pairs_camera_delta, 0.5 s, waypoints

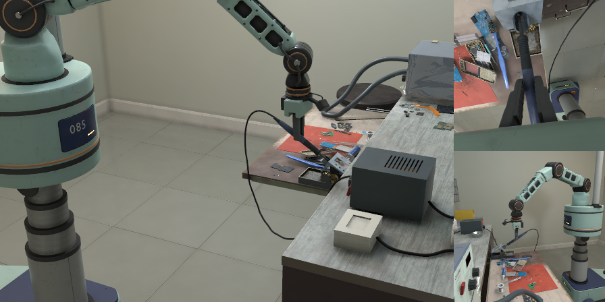R 195 -27 1695, 5 92 39, -48 36 -80, 16. Camera 1490, -2 -92 -40

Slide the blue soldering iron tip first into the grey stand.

position x=+23 y=+21 z=-5 rotation rx=-1.0 ry=+1.2 rz=-1.7 grip=-16
